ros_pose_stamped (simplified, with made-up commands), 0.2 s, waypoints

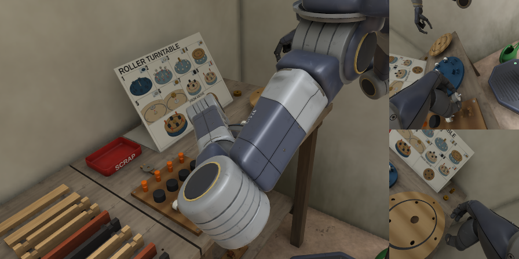R 442 -350 952, 0 0 -100, 98 22 0, 40, tips 15 20 124, 24 74 125, 6 74 125, -10 40 66, -21 39 60. L 316 161 867, 0 0 -100, -24 97 0, 10, tips 15 -28 124, 15 -63 126, 6 -44 67, -10 -41 60, -22 -40 55. Base. Camera -106 714 1413, 61 -59 -53, -74 -67 -9
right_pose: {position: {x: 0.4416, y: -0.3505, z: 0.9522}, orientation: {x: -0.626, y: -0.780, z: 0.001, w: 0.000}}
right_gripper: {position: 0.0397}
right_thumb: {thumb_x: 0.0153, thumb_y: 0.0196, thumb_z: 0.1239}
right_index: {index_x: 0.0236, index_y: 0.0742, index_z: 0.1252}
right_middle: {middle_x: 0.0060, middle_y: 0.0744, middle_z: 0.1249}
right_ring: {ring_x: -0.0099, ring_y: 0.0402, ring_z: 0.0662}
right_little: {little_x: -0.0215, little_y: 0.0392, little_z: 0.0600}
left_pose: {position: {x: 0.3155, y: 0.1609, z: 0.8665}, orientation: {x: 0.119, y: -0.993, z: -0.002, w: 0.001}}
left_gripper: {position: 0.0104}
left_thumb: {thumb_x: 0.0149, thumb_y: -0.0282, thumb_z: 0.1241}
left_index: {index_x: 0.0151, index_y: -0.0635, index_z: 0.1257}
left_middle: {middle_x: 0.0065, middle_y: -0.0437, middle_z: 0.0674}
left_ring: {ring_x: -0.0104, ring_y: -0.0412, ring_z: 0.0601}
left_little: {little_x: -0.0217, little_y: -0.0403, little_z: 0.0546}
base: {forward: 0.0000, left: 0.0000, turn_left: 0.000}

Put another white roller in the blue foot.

right_pose: {position: {x: 0.4414, y: -0.3504, z: 0.9522}, orientation: {x: -0.626, y: -0.780, z: 0.000, w: 0.000}}
right_gripper: {position: 0.0401}
right_thumb: {thumb_x: 0.0147, thumb_y: 0.0189, thumb_z: 0.1237}
right_index: {index_x: 0.0243, index_y: 0.0744, index_z: 0.1252}
right_middle: {middle_x: 0.0060, middle_y: 0.0743, middle_z: 0.1249}
right_ring: {ring_x: -0.0100, ring_y: 0.0410, ring_z: 0.0662}
right_little: {little_x: -0.0212, little_y: 0.0392, little_z: 0.0601}
left_pose: {position: {x: 0.3195, y: 0.1024, z: 0.8671}, orientation: {x: 0.153, y: -0.988, z: 0.001, w: 0.001}}
left_gripper: {position: 0.0000}
left_thumb: {thumb_x: 0.0152, thumb_y: -0.0333, thumb_z: 0.1231}
left_index: {index_x: 0.0155, index_y: -0.0595, index_z: 0.1246}
left_middle: {middle_x: 0.0064, middle_y: -0.0437, middle_z: 0.0672}
left_ring: {ring_x: -0.0106, ring_y: -0.0415, ring_z: 0.0599}
left_little: {little_x: -0.0213, little_y: -0.0402, little_z: 0.0545}
